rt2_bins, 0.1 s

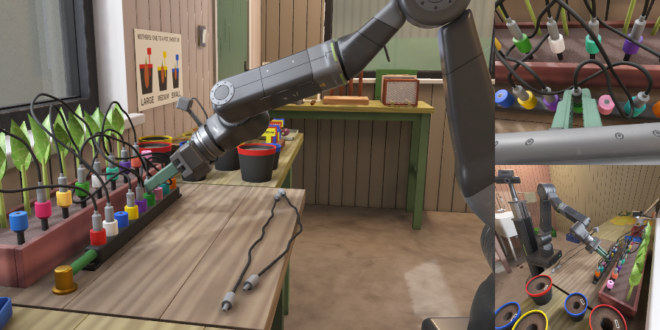R 683 -204 72, 81 -6 -59, -7 -100 0, 11. Base. Camera 522 716 314, -2 -98 -22, -100 2 0

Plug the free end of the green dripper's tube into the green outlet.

0 128 128 125 128 131 128 255 128 128 128
